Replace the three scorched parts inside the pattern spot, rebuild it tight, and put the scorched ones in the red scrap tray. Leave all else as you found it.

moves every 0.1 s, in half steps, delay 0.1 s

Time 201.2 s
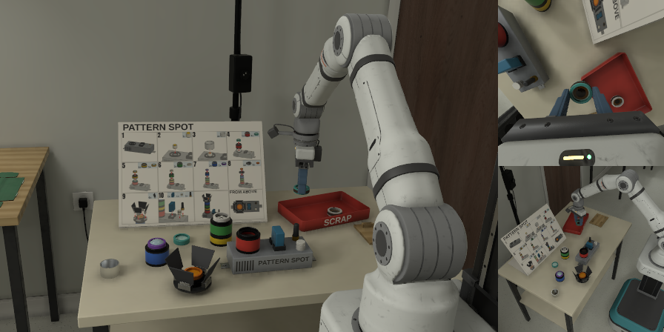C520 R546636580500600499500501600043e558531503

R569540585503450500500
R556548569501450499500
R538554550501454499500
R518548525500470500500
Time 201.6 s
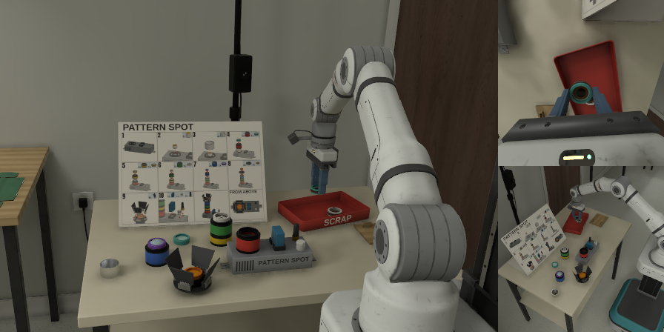C520 R558645596500600499465501594043e563547513

R506538508500486500500
R500522500
R500508500503500500500
hold
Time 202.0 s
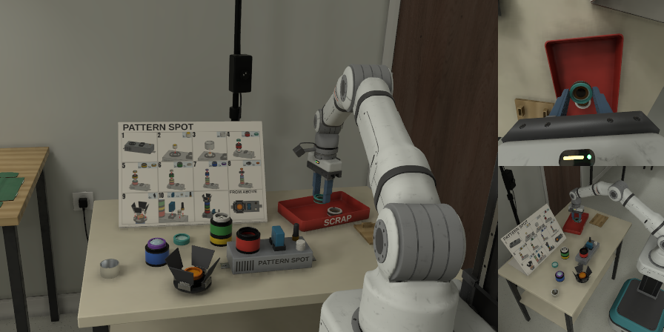C520 R560652598500600499456501590043e564551515

hold
R497522500
R494546500
R496558499
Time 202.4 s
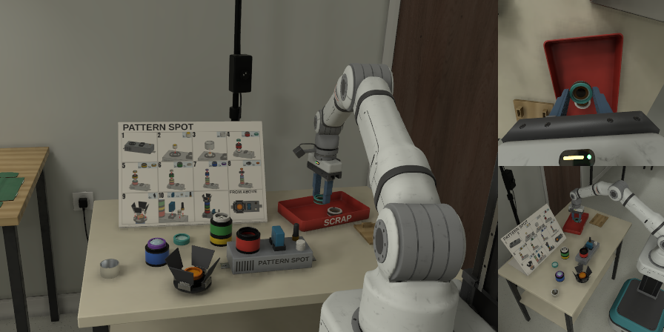C520 R560654598500600500456500590043e564553516

R497552500
R500538500
R500524500
R500510500
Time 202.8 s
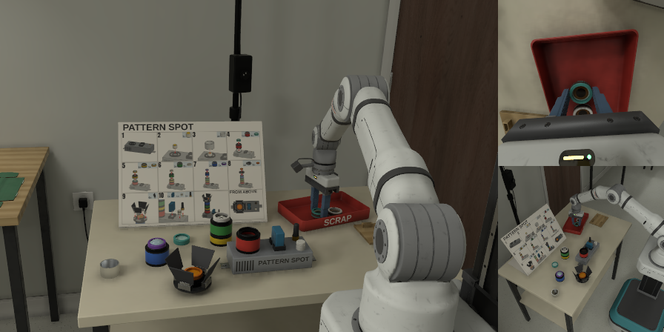C520 R559664598500600500456500590043e563558518

hold
hold
R499502499499500499519
hold
